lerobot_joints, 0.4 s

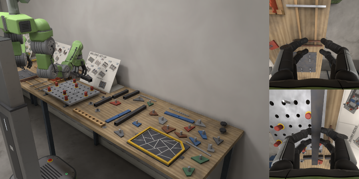R joints -27 1 57 60 105 165 134, 483 13 151, 0 0 -100, 100 -3 0, 19, tips 18 -12 145, 18 23 146, -18 21 146, -18 -13 145. L joints 61 -22 86 49 62 -150 -1, 275 551 154, 0 0 -100, -100 3 0, 34, tips 19 25 146, 18 -25 147, -18 -25 147, -18 25 147. Torso joints 790. Base. Camera -650 -1565 873, 69 59 -41, 65 -76 0
{"right_j1.pos": -27.1, "right_j2.pos": 1.4, "right_j3.pos": 57.0, "right_j4.pos": 59.9, "right_j5.pos": 104.9, "right_j6.pos": 164.9, "right_j7.pos": 133.7, "right_grip.pos": 15, "right_thumb_x.pos": 18.5, "right_thumb_y.pos": -11.7, "right_thumb_z.pos": 145.1, "right_index_x.pos": 18.4, "right_index_y.pos": 22.8, "right_index_z.pos": 145.8, "right_middle_x.pos": -18.4, "right_middle_y.pos": 21.1, "right_middle_z.pos": 146.3, "right_ring_x.pos": -18.4, "right_ring_y.pos": -13.2, "right_ring_z.pos": 145.2, "left_j1.pos": 61.0, "left_j2.pos": -21.5, "left_j3.pos": 85.7, "left_j4.pos": 49.5, "left_j5.pos": 61.8, "left_j6.pos": -149.9, "left_j7.pos": -1.1, "left_grip.pos": 27, "left_thumb_x.pos": 18.6, "left_thumb_y.pos": 25.1, "left_thumb_z.pos": 146.4, "left_index_x.pos": 18.4, "left_index_y.pos": -24.9, "left_index_z.pos": 146.6, "left_middle_x.pos": -18.4, "left_middle_y.pos": -24.9, "left_middle_z.pos": 146.6, "left_ring_x.pos": -18.4, "left_ring_y.pos": 24.6, "left_ring_z.pos": 146.6, "t1.pos": 789.9, "forward.pos": 0.0, "left.pos": 0.0, "turn_left.pos": 0.0}

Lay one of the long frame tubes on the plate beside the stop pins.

{"right_j1.pos": -27.1, "right_j2.pos": 1.3, "right_j3.pos": 57.3, "right_j4.pos": 59.9, "right_j5.pos": 104.9, "right_j6.pos": 165.1, "right_j7.pos": 133.6, "right_grip.pos": 3, "right_thumb_x.pos": 18.4, "right_thumb_y.pos": 11.2, "right_thumb_z.pos": 132.7, "right_index_x.pos": 18.4, "right_index_y.pos": -12.1, "right_index_z.pos": 128.8, "right_middle_x.pos": -18.4, "right_middle_y.pos": -18.9, "right_middle_z.pos": 124.4, "right_ring_x.pos": -18.4, "right_ring_y.pos": 19.6, "right_ring_z.pos": 125.4, "left_j1.pos": 61.1, "left_j2.pos": -21.5, "left_j3.pos": 85.6, "left_j4.pos": 49.5, "left_j5.pos": 61.8, "left_j6.pos": -149.9, "left_j7.pos": -1.1, "left_grip.pos": 27, "left_thumb_x.pos": 18.6, "left_thumb_y.pos": 25.9, "left_thumb_z.pos": 146.4, "left_index_x.pos": 18.4, "left_index_y.pos": -25.5, "left_index_z.pos": 146.3, "left_middle_x.pos": -18.4, "left_middle_y.pos": -24.6, "left_middle_z.pos": 146.2, "left_ring_x.pos": -18.4, "left_ring_y.pos": 24.2, "left_ring_z.pos": 146.9, "t1.pos": 790.0, "forward.pos": -2.1, "left.pos": 7.4, "turn_left.pos": 0.0}
